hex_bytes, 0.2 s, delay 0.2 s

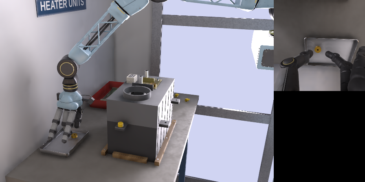R -268 591 1114, 0 100 2, -30 1 -96, 39, tips 0 -33 176, 30 123 159, 0 30 178, -30 125 157. Base. Camera 651, 1 35 94, 100 -2 0

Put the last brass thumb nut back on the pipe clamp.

8037F1893800800800BD3800800800800800800800800800800800800800800800
